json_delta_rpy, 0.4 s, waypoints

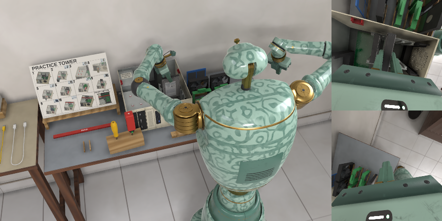R 387 -338 1080, 20 -27 -94, -82 -58 -1, 0. L 604 193 988, 0 -35 -94, -100 -1 0, 20. Base. Camera -878 482 2238, 70 -12 -70, -22 -97 -6

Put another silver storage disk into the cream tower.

{"right": {"position": {"x": -0.3, "y": 0.0, "z": 0.1}}, "left": {"position": {"x": -0.3, "y": 0.9, "z": -57.0}, "grip": 0.00}, "base": {"forward": 0.0, "left": -0.1, "turn_left": 0.0}}
